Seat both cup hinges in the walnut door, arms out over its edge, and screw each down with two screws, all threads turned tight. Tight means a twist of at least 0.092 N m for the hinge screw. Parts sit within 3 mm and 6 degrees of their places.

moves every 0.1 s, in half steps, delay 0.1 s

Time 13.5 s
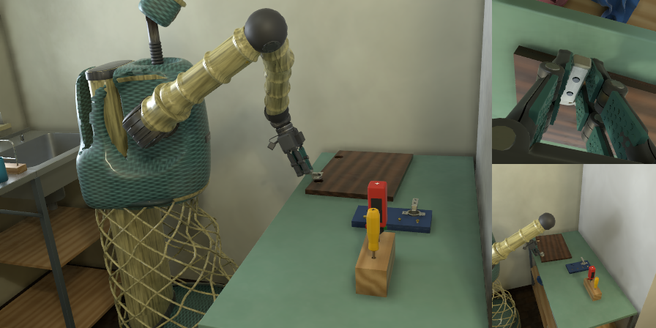C519 R540658690535592483543500590016e514529608

R506506509
R503506506
R501508504
R501510501
R500512500
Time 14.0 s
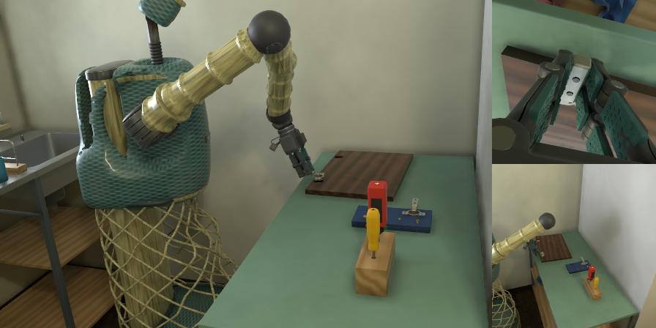C519 R541660691535592483543500590016e515530610

R500512500
R500512500
R499512501
R499510501
R499506501
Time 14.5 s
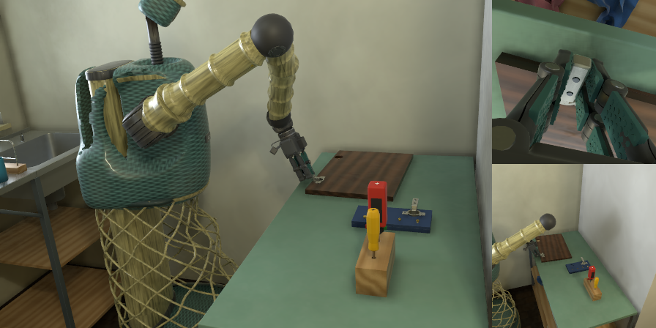C519 R541664691535592483543500590016e517532611

R500502500
hold
hold
R500500500499500501519
hold
R501498501
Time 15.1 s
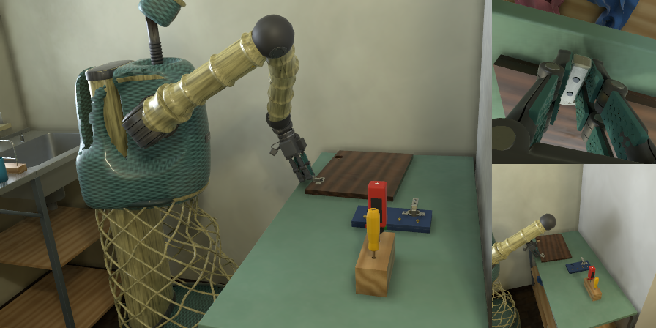C519 R541664691536592482543501590021e518533612

R500490500
R500472500
R501452499503502500500
R516432484508510500500
R534422466516520501500
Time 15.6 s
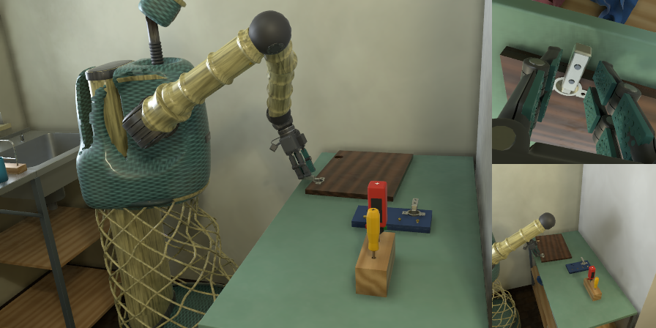C519 R542657691535592483544500590036e512527606

R554428446527528499503
R568442430535532496506
R581454417538536490500
R587466414535542487503e434548385
R588476413528548489500
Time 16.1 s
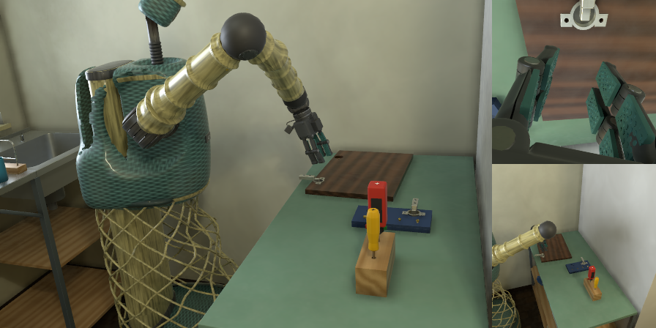C519 R556641676535594498564477573042e496530581

R589482411521552493500
R589486411518554496500
R591492410516556496500
R589498408514554497500
R588504410511554500500
